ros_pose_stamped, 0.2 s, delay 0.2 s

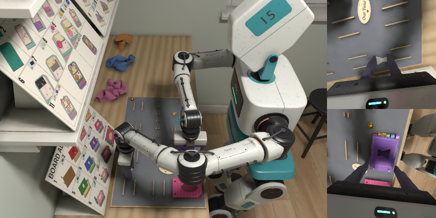R 322 125 848, 0 0 -100, -100 -1 0, 97. L 568 174 822, 0 0 -100, 7 100 0, 39. Base. Camera 417 828 1863, 1 -70 -71, -100 -2 1
right_pose: {position: {x: 0.3224, y: 0.1246, z: 0.8479}, orientation: {x: 0.709, y: -0.705, z: 0.001, w: 0.000}}
right_gripper: {position: 0.0975}
left_pose: {position: {x: 0.5680, y: 0.1742, z: 0.8218}, orientation: {x: -0.037, y: -0.999, z: 0.001, w: 0.000}}
left_gripper: {position: 0.0393}
base: {forward: 0.0000, left: 0.0000, turn_left: 0.000}

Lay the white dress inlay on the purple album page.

right_pose: {position: {x: 0.3205, y: 0.0732, z: 0.8808}, orientation: {x: 0.709, y: -0.705, z: 0.002, w: 0.000}}
right_gripper: {position: 0.0575}
left_pose: {position: {x: 0.5566, y: 0.1698, z: 0.8489}, orientation: {x: -0.069, y: -0.998, z: 0.001, w: 0.000}}
left_gripper: {position: 0.0296}
